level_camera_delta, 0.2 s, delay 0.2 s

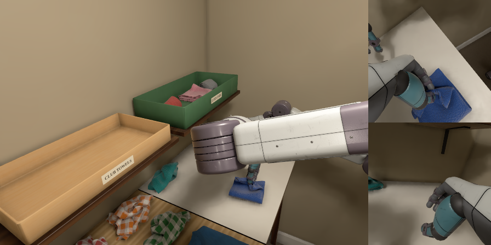R 275 614 1090, -38 90 -20, -61 -8 79, 44, tips 21 26 153, 30 90 155, 6 90 154. L 267 689 864, -18 94 -31, -47 -35 -81, 4, tips 22 -47 152, 29 -72 153, 6 -72 153. Base. Camera 1518, -2 41 91, 100 5 0

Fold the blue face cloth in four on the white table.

R500500500500500500501t500500500m500499500 L505501506497507501496t501493498i500505499m500501500 B500500500
